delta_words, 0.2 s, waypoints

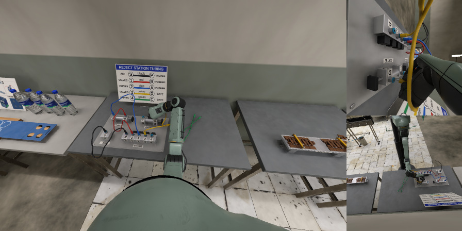R -146 641 594, -32 70 64, -88 3 -48, 0, tips 21 41 129, 25 65 132, 8 55 75, -13 52 67. Base. Head -15 48. Camera 737, 0 74 67, 100 0 0

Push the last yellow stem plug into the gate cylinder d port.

R right 0 tipaway 0 open 1t503513494i502487492r500500499 B500500500
